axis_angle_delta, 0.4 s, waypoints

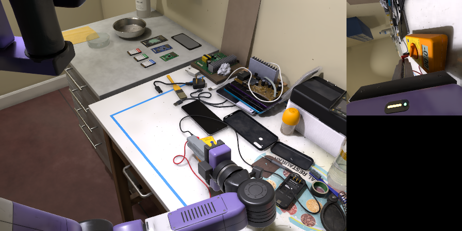R 586 480 52, -60 77 -22, 11 -19 -97, 6. Camera 640 -107 667, -13 74 -66, 98 18 -1

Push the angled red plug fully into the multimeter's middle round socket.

position: -0.1 0.1 -0.3; rotation: -0.95 -0.31 -0.02 1.5; gripper: 0.0
